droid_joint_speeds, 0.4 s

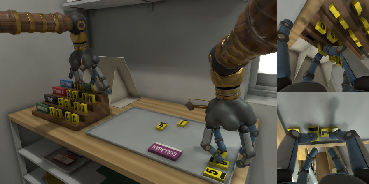R joints 92 31 -107 80 21 -69 71, 520 -473 39, 8 -14 -99, 49 -86 17, 55, tips 0 -36 178, 39 0 179, 0 39 179, -38 0 179. L joints 17 21 -44 75 1 -76 12, 736 126 157, 32 9 -94, -92 27 -28, 7, tips 0 14 179, 116 0 177, -1 -13 179, -129 0 171. Torso joints 691. Base. Camera -33 -386 377, 91 32 -28, 32 -95 -2

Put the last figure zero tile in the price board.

[0.03, 0.01, -0.01, 0.08, 0.01, -0.07, 0.00, 0.68, 0.000, -0.005, 0.002, 0.000, 0.000, 0.000, 0.000, 0.000, 0.000, 0.000, 0.000, 0.000, -0.33, 0.45, 0.08, -0.64, 0.36, -0.27, 0.01, 1.00, 0.000, 0.015, 0.006, 0.000, 0.000, 0.000, -0.001, -0.020, 0.010, 0.000, 0.000, 0.000, 0.000, 0.000, 0.000, 0.000]
